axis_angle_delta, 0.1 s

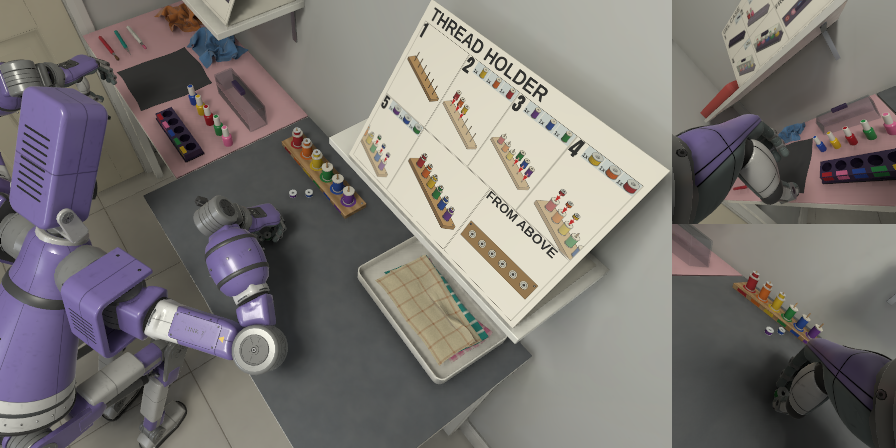R 472 -292 27, 4 -1 -100, 95 -31 4, 13, tips 15 32 125, 21 60 125, 4 61 125, -13 55 122. L 519 245 202, 34 3 -94, -94 -8 -34, 40, tips 15 -19 124, 21 -74 126, 4 -74 125, -13 -74 122. Base. Camera -9 -814 1081, 47 31 -83, 55 -84 0

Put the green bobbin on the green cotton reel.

right position: 0.9 0.0 1.5; rotation: -0.20 0.66 0.72 0.1; gripper: 0.0; thumb: 0.0 0.8 -0.2; index: 0.0 -0.5 -0.2; middle: 0.0 -0.3 -0.1; ring: 0.0 0.0 0.0
left position: 0.0 0.0 0.0; gripper: 4.0; thumb: 0.0 0.0 0.0; index: 0.0 0.1 0.0; middle: 0.0 0.1 0.0; ring: 0.0 0.0 0.0
base: 0.0 0.0 0.0
